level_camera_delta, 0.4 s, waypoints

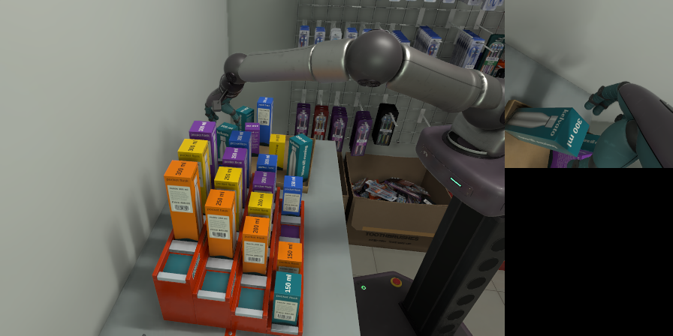R -79 506 953, 28 91 31, -87 10 49, 71, tips 14 4 125, 23 90 126, 6 90 126, -10 41 65, -22 39 59. Base. Camera 721, 1 59 81, 100 -1 0

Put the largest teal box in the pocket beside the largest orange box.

R500503503500500500501t500500500i500500500m500501500r500500500l500500500 B500500500
